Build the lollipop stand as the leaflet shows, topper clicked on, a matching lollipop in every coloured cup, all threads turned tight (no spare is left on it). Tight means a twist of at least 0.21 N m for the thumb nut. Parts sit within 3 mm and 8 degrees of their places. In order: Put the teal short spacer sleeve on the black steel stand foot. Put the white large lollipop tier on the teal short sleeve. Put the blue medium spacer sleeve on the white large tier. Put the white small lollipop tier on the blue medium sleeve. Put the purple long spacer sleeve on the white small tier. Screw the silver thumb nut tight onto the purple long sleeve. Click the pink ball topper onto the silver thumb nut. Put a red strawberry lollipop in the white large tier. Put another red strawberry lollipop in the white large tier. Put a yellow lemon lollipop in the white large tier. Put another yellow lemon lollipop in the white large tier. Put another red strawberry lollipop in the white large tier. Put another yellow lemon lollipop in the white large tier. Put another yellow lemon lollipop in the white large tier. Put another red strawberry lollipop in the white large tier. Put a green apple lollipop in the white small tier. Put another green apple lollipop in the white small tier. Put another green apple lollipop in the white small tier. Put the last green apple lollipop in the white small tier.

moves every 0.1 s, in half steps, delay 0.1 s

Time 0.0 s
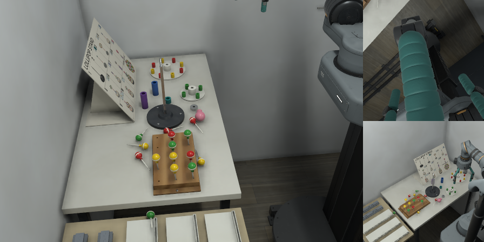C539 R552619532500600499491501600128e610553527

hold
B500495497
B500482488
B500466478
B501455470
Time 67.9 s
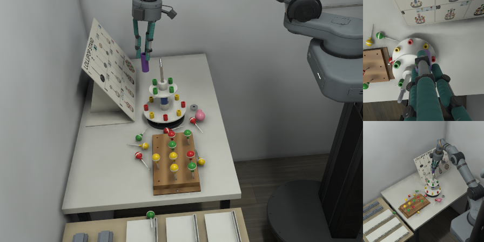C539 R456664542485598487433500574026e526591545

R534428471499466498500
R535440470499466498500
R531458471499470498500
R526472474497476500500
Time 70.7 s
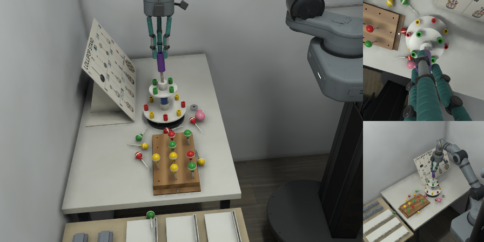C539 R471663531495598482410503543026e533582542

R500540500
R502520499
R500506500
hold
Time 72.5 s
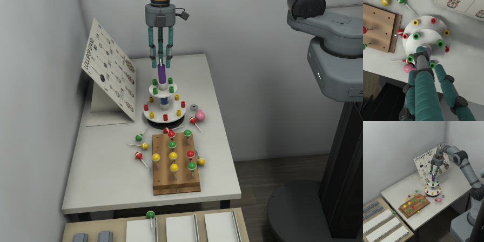C539 R471669532494598483409502542040e533584544

R512530575506480501500
R521552574508474501500
R530564560508472501500
R544576537508470501500
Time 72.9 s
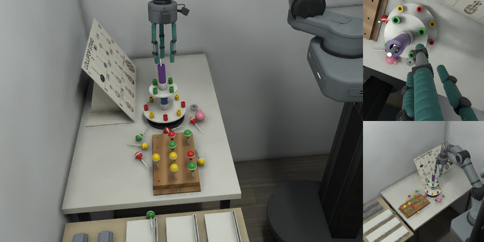C539 R473674547496599486404500529049e533586550

R554584521508468501500
R558586503510468500500e521514502
R558586488510468500500
R557586474510466500500
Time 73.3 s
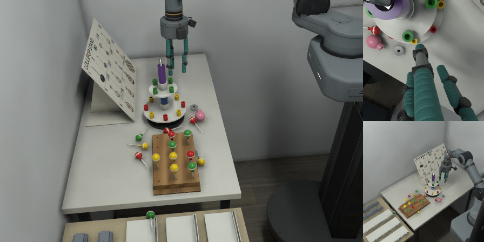C539 R486694551498600492400498503049e538590553

R553580465509468499500
R545566463506474498500
R536552467506478498500
R524534475504484499500
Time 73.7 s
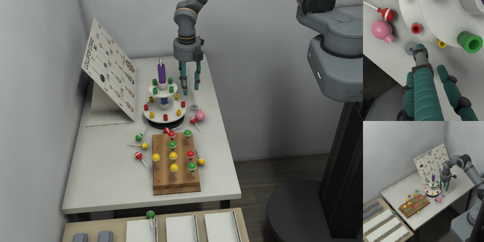C539 R495708545499600498402499483049e538593548

R514520482502490499500
R507510493
hold
hold
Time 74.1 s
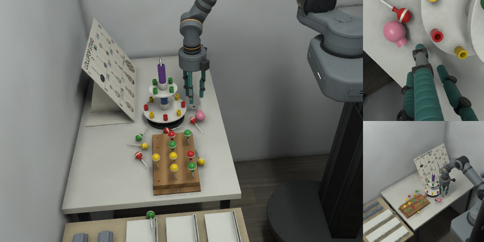C539 R499714542500600500403500475049e537595545

R500498500
R500500500
R500508500
R500520500
R500536503
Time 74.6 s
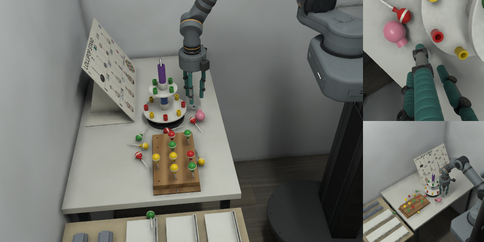C539 R499714542500600500403500475049e537595545

R501548502
R501548502
R498540501
R500526503
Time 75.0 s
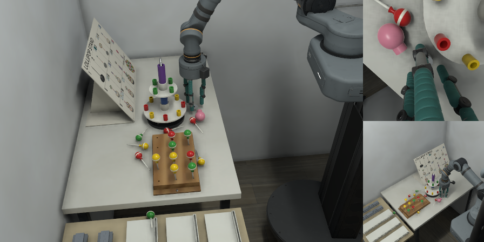C539 R499723542501600500403501475049e534602545

R501514502
R500506500
hold
hold
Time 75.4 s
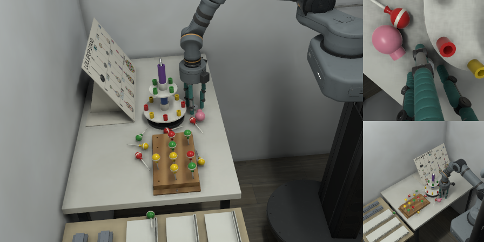C539 R499727542500600500403500475049e533605545

R500500500500500500473
hold
hold
hold
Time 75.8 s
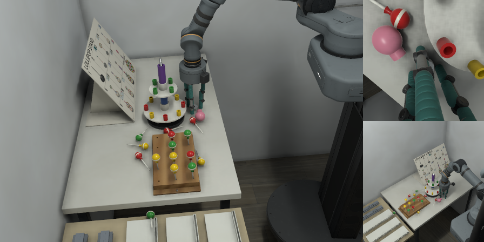C539 R499727542500600500403500475034e533605545

hold
hold
hold
hold
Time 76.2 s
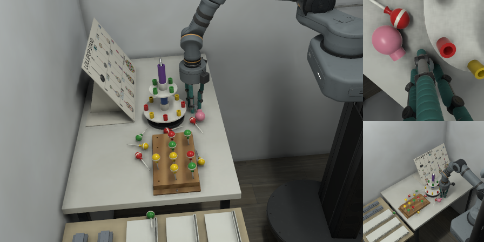C539 R499727542500600500403500475029e533605545

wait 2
R500492500500500500504
R500482500
R499464498
R498444497500498500500
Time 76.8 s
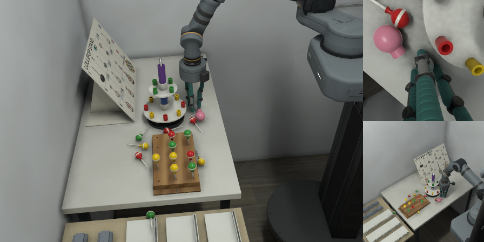C539 R499723542500600500403500475029e534602545

R492420496
R490404493500498500500e528438497
R486396490502496499500e531442495
R486394490500494497500e525442494
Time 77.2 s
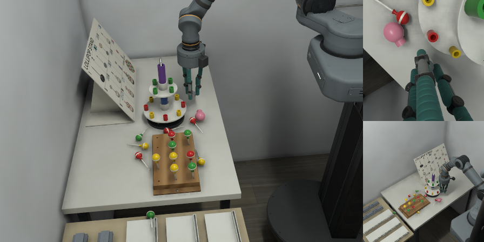C539 R497707541499600500404499473029e538592545

R480394490499494498500e521444495
R478398486499492498500
R475396486502490499500
R471398484502490499500
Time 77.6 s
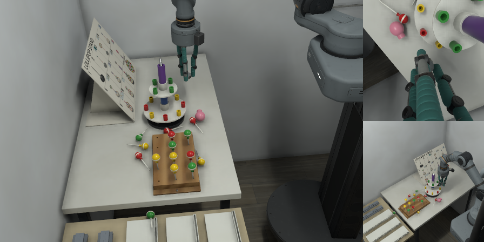C539 R493684538500600499405499468029e543581543

R465404478502490499500
R457416474502488499500
R451430469500486500500
R446446465500486500500
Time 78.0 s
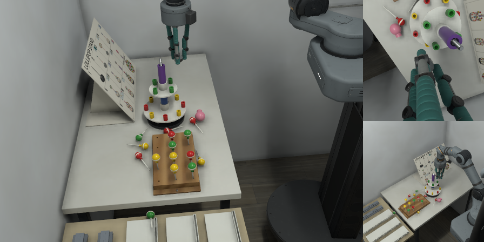C539 R486664534500600500408500460029e543575540

R448464466500488500500
R455480468500490500500
R467490477
R478498486501496502500
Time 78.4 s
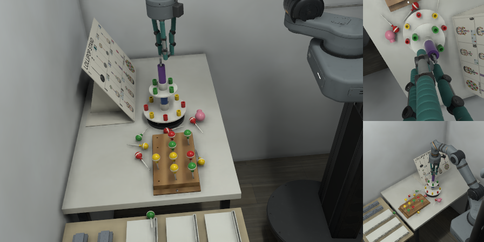C539 R476657527500600499412500452029e535578533

R490500493
R496500498500498500500
hold
hold
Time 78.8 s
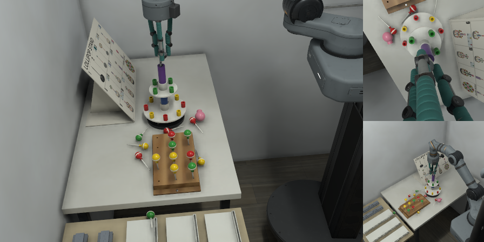C539 R474657526500600500413500451029e532580531

R496502508
R493504517
R489506523
R490508520
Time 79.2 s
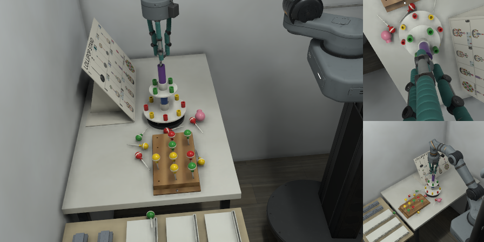C539 R473658528500600499413500451029e531581532

R494508512
R498508504
R500512500
R500514500
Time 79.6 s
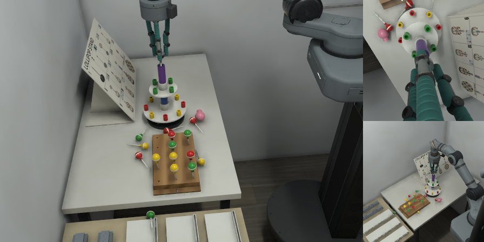C539 R471660530500600499413500451029e530582533

R500514500
R500516500
R500518500500500500500
hold
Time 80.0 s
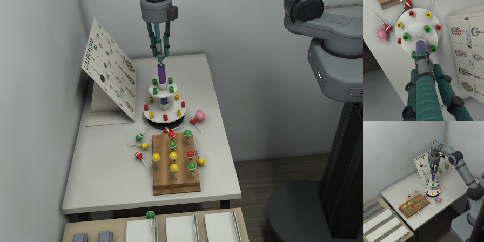C539 R471661530499600500413499451029e530582533

hold
R498510501
R498504501
hold
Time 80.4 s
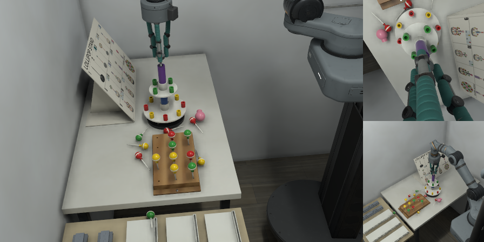C539 R471661530499600500413499451029e530582533

R498508501
hold
hold
hold
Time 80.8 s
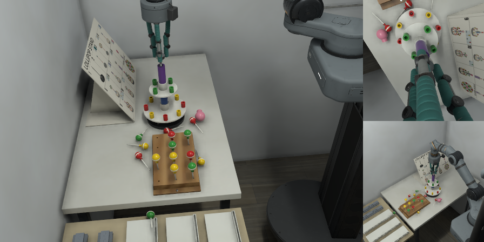C539 R471661530499600500413499451029e530582533

hold
hold
R499508498
hold
hold
R500508500
hold
R501508502
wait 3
R500508503
hold
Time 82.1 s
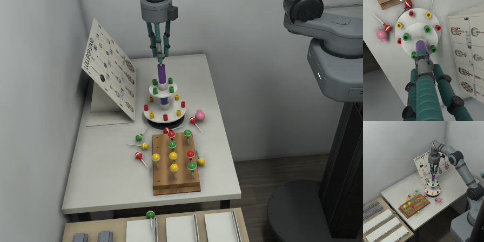C539 R471661530499600500413499451029e531582534

hold
R498508501
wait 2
R497508500
R499508498
R500508500
R500510500
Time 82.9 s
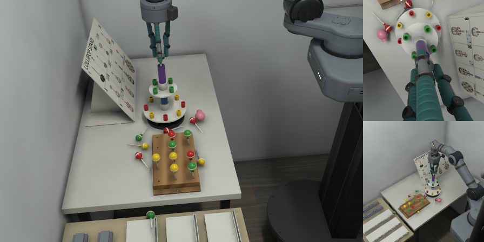C539 R471661530499600500413499451029e530582533

R500514500
R500516500
hold
hold
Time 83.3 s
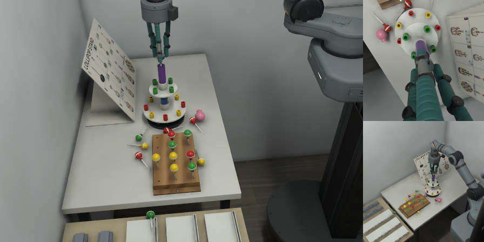C539 R471661530498600500413499451029e531582533

R500510500
R499504498
R496494491
R492484481
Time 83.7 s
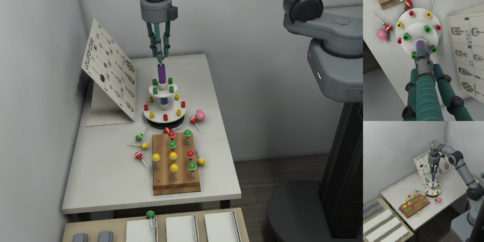C539 R471661530500600500413499451029e530582533

R489482478
R492488481
R495496489
hold
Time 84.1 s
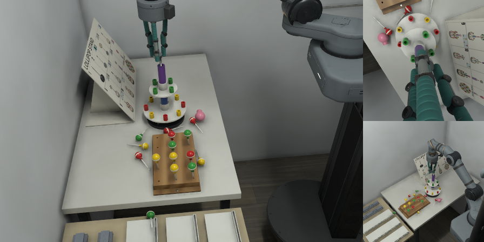C539 R469658526500600500413499451029e529583530

hold
hold
R504500509
R507502517
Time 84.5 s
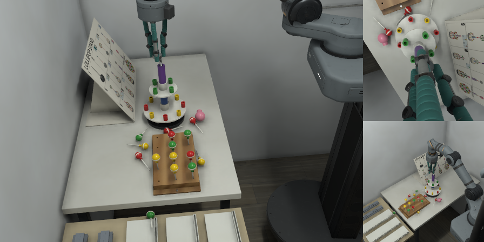C539 R469658525500600500413499451029e528583530

R509502523497500500500
R510504520e508502521
R505506514
R502510503
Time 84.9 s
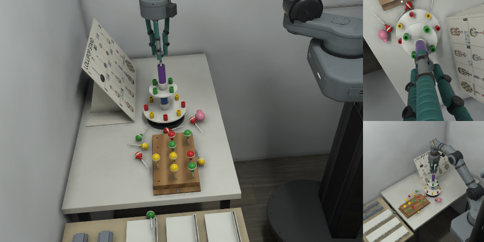C539 R471659530500600499413499451029e530582533

R500512500
R500514500
R500514500
R500516500
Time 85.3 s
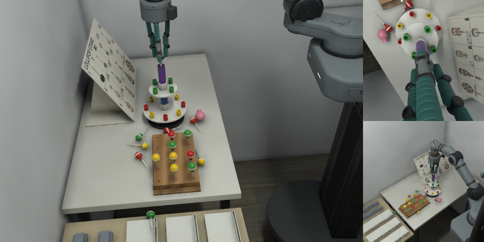C539 R471661530500600499413499451029e530583534

hold
hold
R500508500
R500502500
